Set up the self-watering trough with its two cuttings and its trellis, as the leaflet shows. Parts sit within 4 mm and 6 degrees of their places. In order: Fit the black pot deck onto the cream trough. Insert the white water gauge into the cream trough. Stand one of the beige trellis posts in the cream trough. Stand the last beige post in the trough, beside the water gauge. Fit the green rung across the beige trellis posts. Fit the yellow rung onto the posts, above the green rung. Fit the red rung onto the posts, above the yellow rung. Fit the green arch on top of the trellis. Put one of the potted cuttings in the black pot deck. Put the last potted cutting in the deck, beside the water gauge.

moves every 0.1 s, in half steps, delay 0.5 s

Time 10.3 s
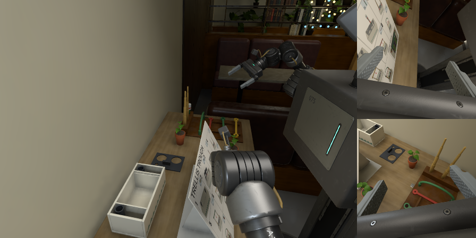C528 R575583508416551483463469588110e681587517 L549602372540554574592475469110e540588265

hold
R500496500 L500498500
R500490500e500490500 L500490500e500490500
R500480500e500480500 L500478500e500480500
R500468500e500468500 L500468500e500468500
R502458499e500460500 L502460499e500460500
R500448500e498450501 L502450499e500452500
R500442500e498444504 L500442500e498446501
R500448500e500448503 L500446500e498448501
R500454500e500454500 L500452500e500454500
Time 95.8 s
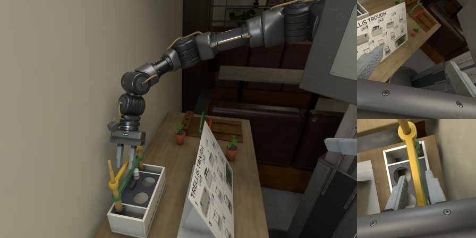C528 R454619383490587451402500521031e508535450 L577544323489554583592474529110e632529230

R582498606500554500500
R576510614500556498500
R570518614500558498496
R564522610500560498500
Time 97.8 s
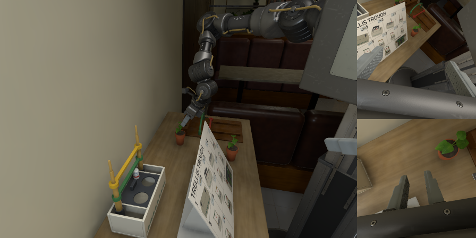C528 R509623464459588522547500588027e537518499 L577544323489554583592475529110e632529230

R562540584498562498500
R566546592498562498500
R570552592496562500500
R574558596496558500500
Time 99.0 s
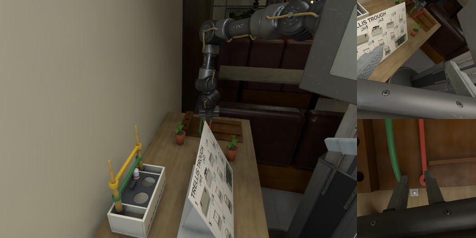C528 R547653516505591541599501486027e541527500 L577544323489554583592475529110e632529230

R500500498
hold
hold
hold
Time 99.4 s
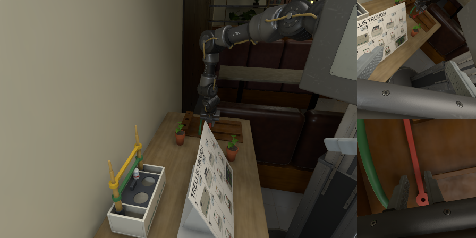C528 R550660521508591540598500479027e541533499 L577544323489554583592475529110e632529230

R502514506
R502528512
R504536516
R502534514
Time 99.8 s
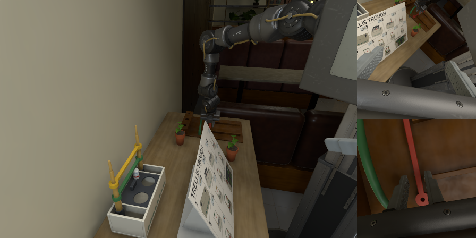C528 R550660521508591540598500479027e541533499 L577544323489554583592475529110e632529230

R502532514
R504526512
R502516508
hold
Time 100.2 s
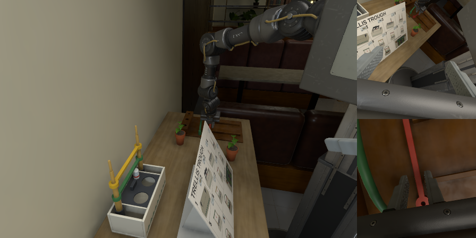C528 R550664523508591540598500479027e542536498 L577544323489554583592475529110e632529230

hold
R500500500500500500472
hold
hold
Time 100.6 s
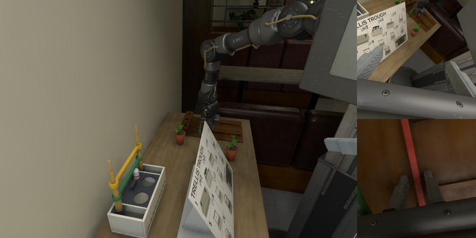C528 R551669525508591540598500479027e543542496 L577544323489554583592475529110e632529230

hold
hold
hold
hold
hold
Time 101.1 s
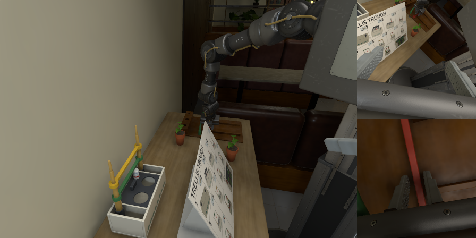C528 R550670525508591540598500479018e543543496 L577544323489554583592475529110e632529230

R502472498
R500444494500496500500
R496414476500490500500
R490400452500482500500
R482394432500476500500
R472396418500472500500
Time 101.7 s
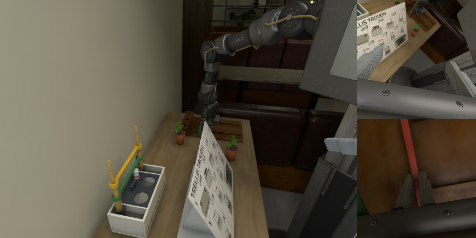C528 R551669525508591540598500479010e543542496 L577544323489554583592475529110e632529230

R462402410500466498500
R452404408500460498500
R442410408500454500500
R436414408500450500500
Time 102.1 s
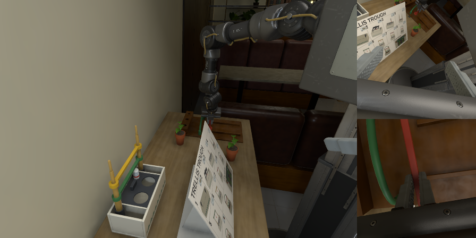C528 R549650518504591541599501489010e542524502 L577544323489554583592475529110e632529230

R430420408500444500500
R426424412502440500500
R426434418502438500500
R428442422500436500500
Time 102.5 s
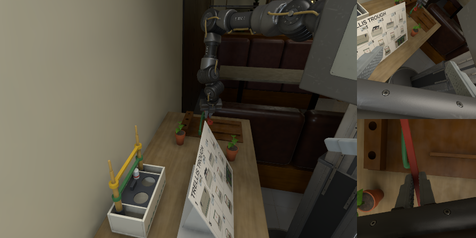C528 R542634502496591540599500511010e542513503 L577544323489554583592475529110e632529230

R430448428500436500500
R434452432500436500500
R436454432500436500500
R436458434500436500500
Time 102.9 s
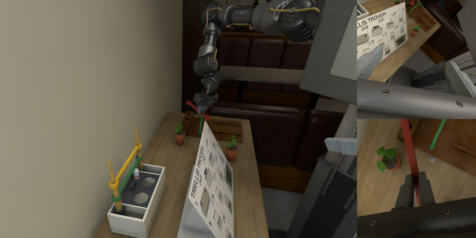C528 R528618485481591536588500547010e542508504 L577544323489554583592475529110e632529230

R438460436500438502500
R438464436498438502500
R438464436498436500500
R440466436500436500500
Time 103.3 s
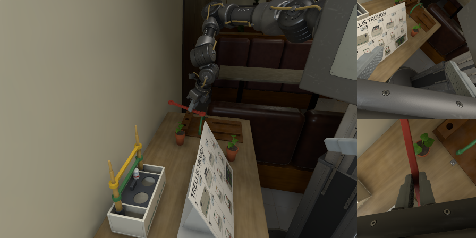C528 R515608471468591525560499580010e542507504 L577544323489554583592475529110e632529230

R440468436500436500500
R440470436500438500500
R438472432500438500500
R438472430500436500500
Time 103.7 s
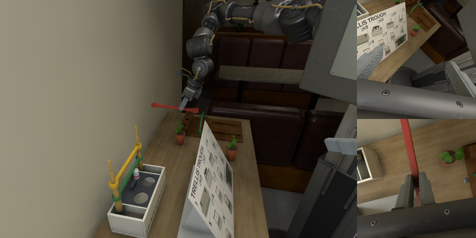C528 R501599457460591507517500599010e543504504 L577544323489554583592475529110e632529230

R436474428500436500500
R436476426500438500500
R432478418500438502500e446540454
R430482412500438502500
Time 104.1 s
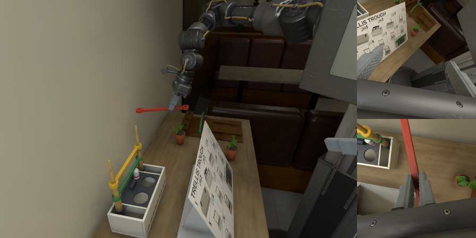C528 R489593444461592490474500597010e541506503 L577544323489554583592475529110e632529230

R428484404500438500500
R432494398500438500500
R436502388500438500500
R446514390500444502500
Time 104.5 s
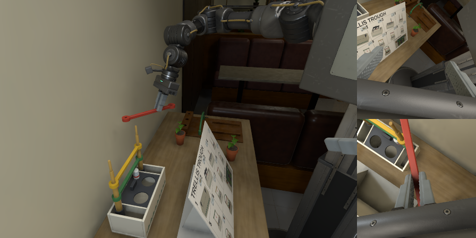C528 R476589430469591474436500577010e533513496 L577544323489554583592475529110e632529230

R464524410500454502500
R482530438500466502500
R494520470500482502500
hold
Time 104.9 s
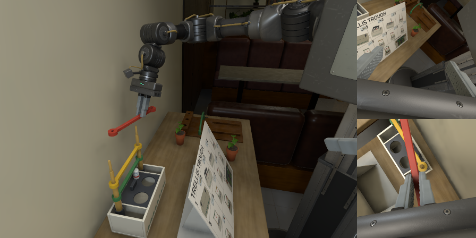C528 R464587413480591464413500549010e522520483 L577544323489554583592475529110e632529230

hold
R500500502500500500500
R500500500
hold
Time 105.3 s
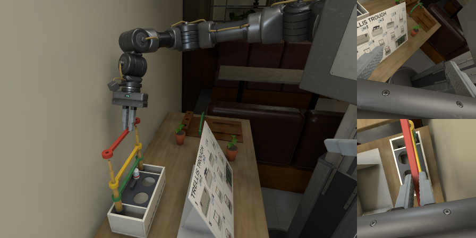C528 R457592396491591460402500521010e510525464 L577544322489554583592474529110e632529230

hold
R500500500
R500502500502500500500
R500508500
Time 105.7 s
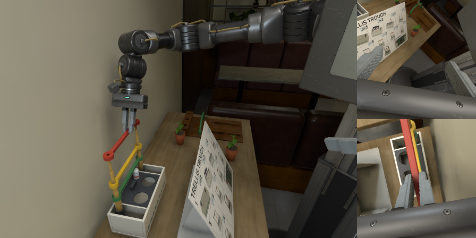C528 R457592396491591460402500520010e510525462 L577544323489554583592475529110e632529230

R500514500
R502518500
R502518500
hold
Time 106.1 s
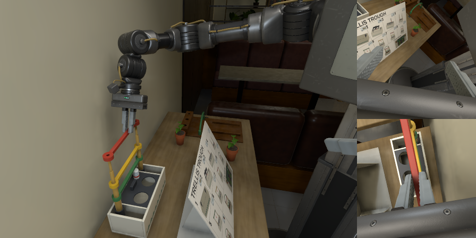C528 R457592396491591460402500520010e510525462 L577544323489554583592475529110e632529230

hold
hold
hold
R500522500
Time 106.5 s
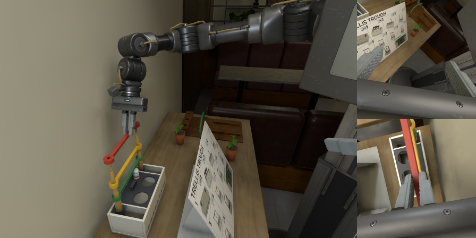C528 R457595396491592461402500520010e510526461 L577544323489554583592475529110e632529230

R500544500
R500548500
R500536500500500500521
R500518500
hold
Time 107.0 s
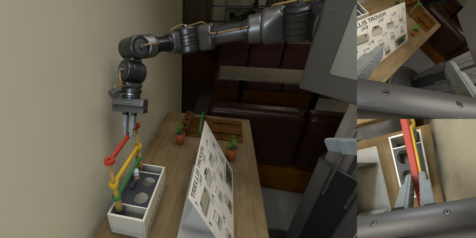C528 R457596396491592461402499520010e510527461 L577544323489554583592475529110e632529230

R500500500
hold
hold
hold
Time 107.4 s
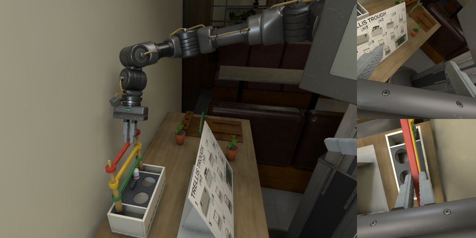C528 R457604396492592461402500520010e510530460 L577544323489554583592475529110e632529230

hold
hold
R504476510
R506454522500502500500
R512438548498516500500
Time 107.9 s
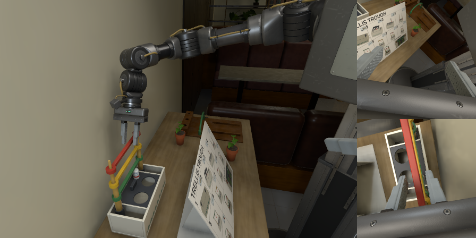C528 R457605396492592461402500520031e510530460 L577544323489554583592475529110e632529230

R520442572498530500500
R532454598498542500500
R544470610498548500500
R552490616498554502500
R554504614498556502503
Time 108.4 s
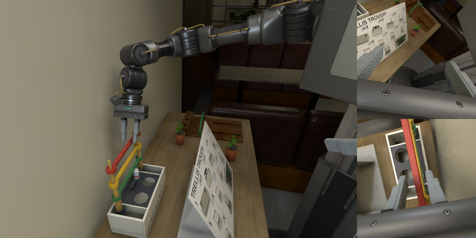C528 R458600398491592461402499521031e511528462 L577544323489554583592474529110e632529230

R556518606498558500500
R554522596496560500500
R552528590498562502500
R548528584498562502500
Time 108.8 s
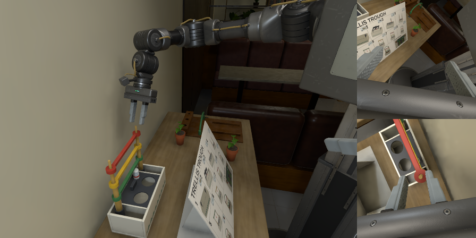C528 R463592415481591463410500544031e520522481 L577544323489554583592475529110e632529230

R546530578498560502500
R546530574498560502500
R546530572500560504500
R544530570500562504500
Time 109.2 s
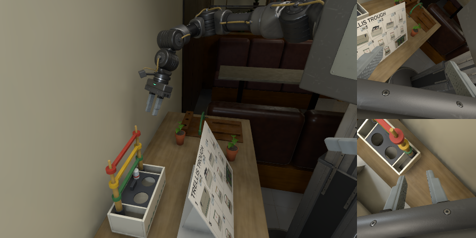C528 R474594436468590472434500576034e535512498 L577544323489554583592475529110e632529230

R544528568500562504500
R544530566500560502500
R546530566500560502500
R546528566502560502500
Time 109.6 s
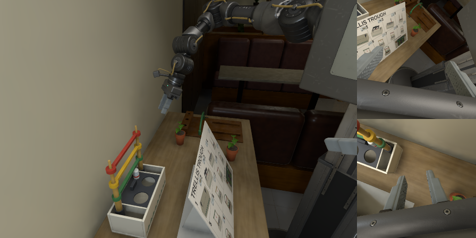C528 R484600453457589489475500597034e544502505 L577544323489554583592475529110e632529230

R548528566502560502500
R548530568502562502500
R550532570502562502500
R550530568502562502500
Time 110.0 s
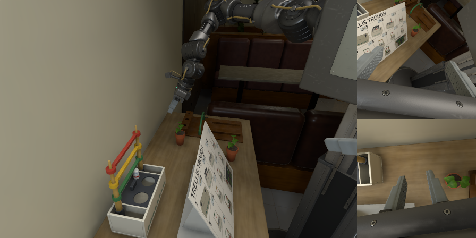C528 R492605465454589505512500599034e545501505 L577544323489554583592475529110e632529230

R554530572502562502500
R556532574502562502500
R560534578504560502500
R562536582504560502500
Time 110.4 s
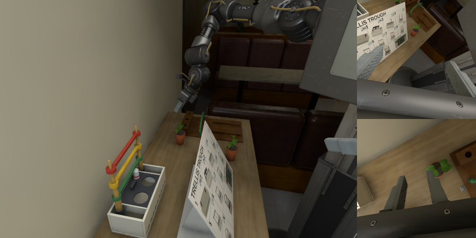C528 R501611478459588524551500586034e544503505 L577544323489554583592475529110e632529230

R566540588502562500500
R568544594502560500500
R570550600502558500500
R568556602504554500500
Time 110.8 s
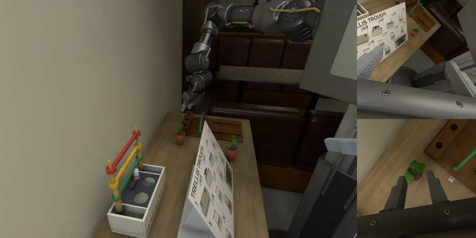C528 R513618494473587542584500554034e542508504 L577544323489554583592475529110e632529230

R560562596502550500500
R548566584502542500500
R532556562502530500500
R520542540502518500500
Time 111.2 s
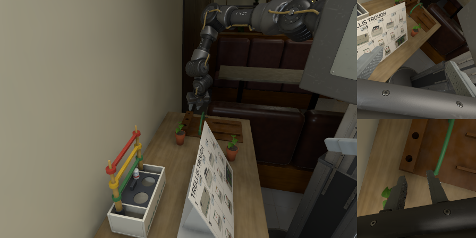C528 R524625509489586550598500521034e542510503 L577544323489554583592475529110e632529230

R508522518500510500500
hold
hold
hold
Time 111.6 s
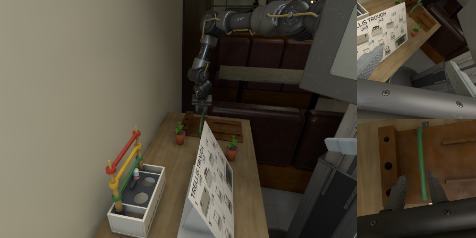C528 R537639529508585552599500484034e541519502 L577544323489554583592475529110e632529230

hold
hold
R502514508
R504526516
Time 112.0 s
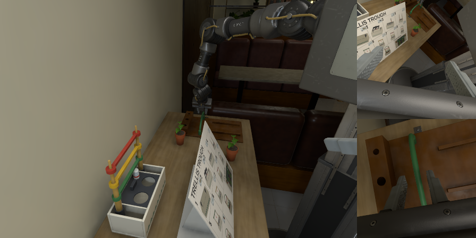C528 R539643533512585552597500478034e541522501 L577544323489554583592475529110e632529230

R506534520
R504532520
R504528516
R504524514
R502514510
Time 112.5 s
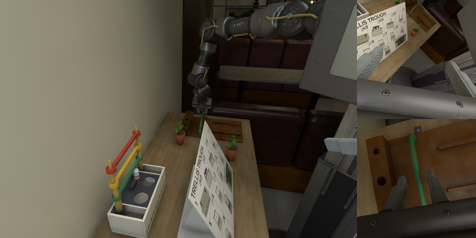C528 R539644533512585552597500478034e541523501 L577544323489554583592475529110e632529230

hold
R500500500
R500500498500498500465
hold
